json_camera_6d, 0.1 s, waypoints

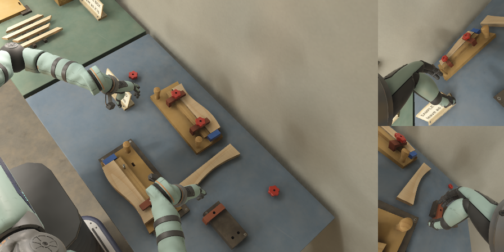R 1 234 1167, -5 52 85, 91 -32 25, 44, tips 13 11 105, 18 67 105, 4 68 106. L -217 -92 1302, -5 51 86, -77 53 -36, 58, tips 13 -4 104, 17 -75 105, 3 -75 105. Base. Camera 2066, 5 -51 -86
{"right": {"position": [0.001, 0.234, 1.167], "rotation": [-0.408, -0.792, 0.455, 0.912, -0.325, 0.251], "gripper": 0.044, "thumb": [0.013, 0.011, 0.105], "index": [0.018, 0.067, 0.105], "middle": [0.004, 0.068, 0.106]}, "left": {"position": [-0.217, -0.092, 1.302], "rotation": [0.636, 0.678, -0.368, -0.770, 0.526, -0.361], "gripper": 0.058, "thumb": [0.013, -0.004, 0.104], "index": [0.017, -0.075, 0.105], "middle": [0.003, -0.075, 0.105]}, "base": [0.000, 0.000, 0.000]}

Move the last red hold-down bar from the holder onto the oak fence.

{"right": {"position": [0.058, 0.245, 1.166], "rotation": [0.415, -0.765, 0.493, 0.909, 0.378, -0.178], "gripper": 0.043, "thumb": [0.013, 0.011, 0.105], "index": [0.018, 0.067, 0.105], "middle": [0.004, 0.068, 0.106]}, "left": {"position": [-0.217, -0.092, 1.302], "rotation": [0.644, 0.673, -0.364, -0.764, 0.534, -0.363], "gripper": 0.058, "thumb": [0.012, -0.005, 0.104], "index": [0.018, -0.075, 0.105], "middle": [0.003, -0.075, 0.105]}, "base": [0.000, 0.000, 0.000]}
